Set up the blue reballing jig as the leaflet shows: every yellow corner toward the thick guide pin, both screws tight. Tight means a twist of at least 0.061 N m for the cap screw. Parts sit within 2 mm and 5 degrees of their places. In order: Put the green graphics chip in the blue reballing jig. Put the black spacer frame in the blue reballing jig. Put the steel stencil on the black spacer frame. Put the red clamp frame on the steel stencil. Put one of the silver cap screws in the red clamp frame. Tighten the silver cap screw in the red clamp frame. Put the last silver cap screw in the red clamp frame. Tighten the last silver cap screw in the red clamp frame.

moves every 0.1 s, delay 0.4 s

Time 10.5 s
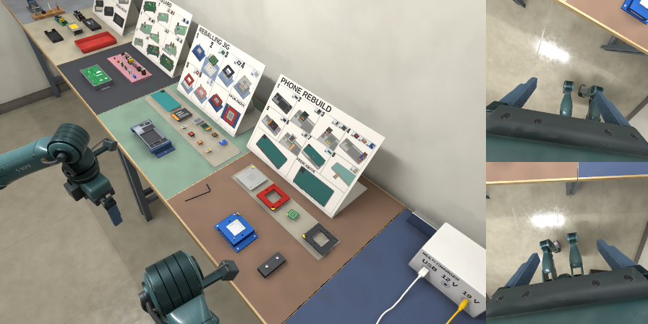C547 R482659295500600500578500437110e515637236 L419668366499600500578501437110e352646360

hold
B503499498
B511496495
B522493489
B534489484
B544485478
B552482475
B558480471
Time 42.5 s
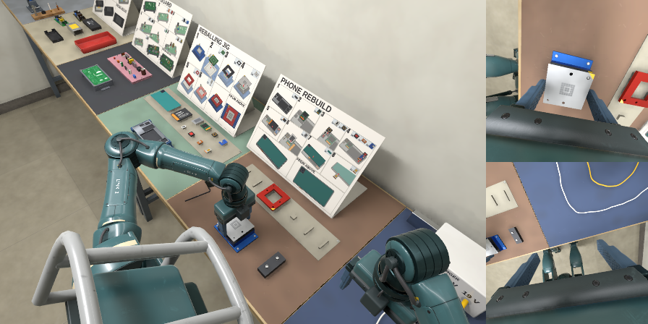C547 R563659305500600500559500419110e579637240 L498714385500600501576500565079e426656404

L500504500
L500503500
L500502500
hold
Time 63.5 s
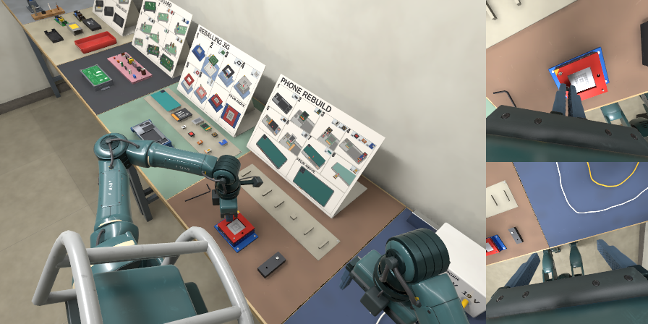C547 R563659305500600500559500419110e579637240 L493714391500600500507500400006e419656402

hold
L500500500500496500500
L500500500500475500500
L500499500500453500500
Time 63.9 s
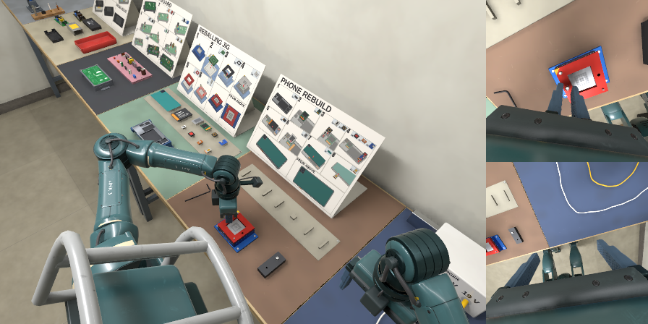C547 R563659305500600500559500419110e579637240 L493714391500600500507500400016e419656402

L500499500499442500500
L500500500499440500500e499498500
L500500500499440500500
L501500500500440500500
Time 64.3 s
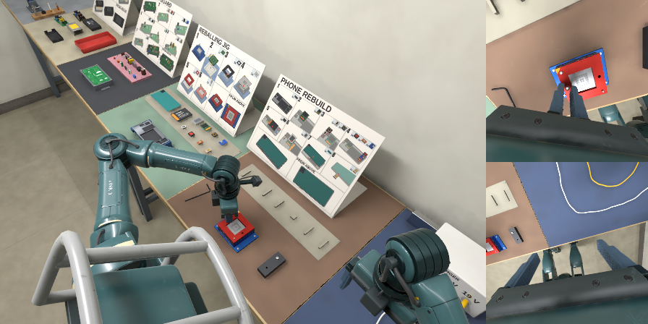C547 R563659305500600500559500419110e579637240 L493714391500600500520500402012e419656402

L500500500500439500500e499499500
L500500500500439499500
L500500500499440499500
L500500500499440500500e499498500
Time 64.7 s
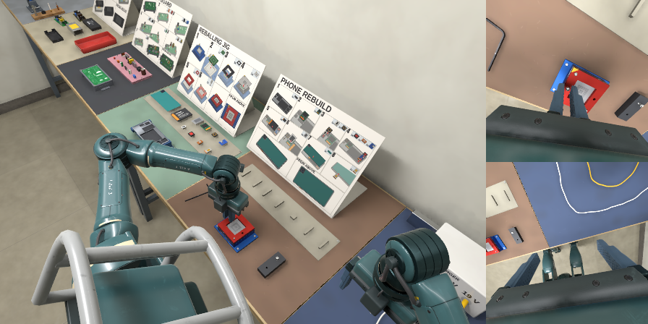C547 R563659305500600500559500419110e579637240 L493714391500600500581500441012e419656402

L500500500499440500500
L500500500500439500500
L500500500500439500500e500499500
L500500500500439500500
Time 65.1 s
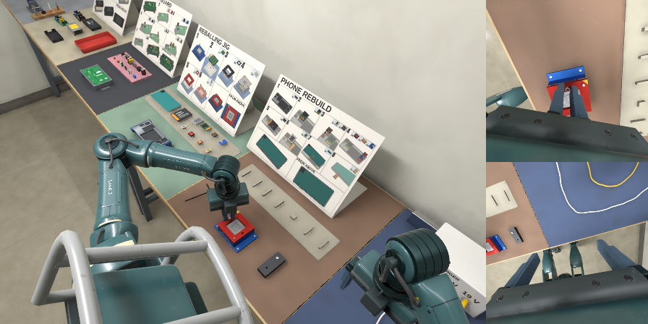C547 R563659305500600500559500419110e579637240 L493714391500600500594500535012e419656402

L501500500499440499500e500497499
L500500500499440499500
L500499500500440500500
L500500500499439500500
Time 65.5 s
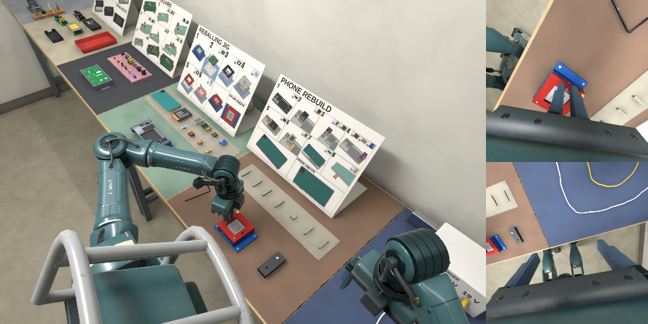C547 R563659305500600500559500419110e579637240 L493714391500600500544500590012e419656402

L500500500499439500500e499498500
L500500500499439500500
L500500500500440500500
L500501500500440500500e500498500
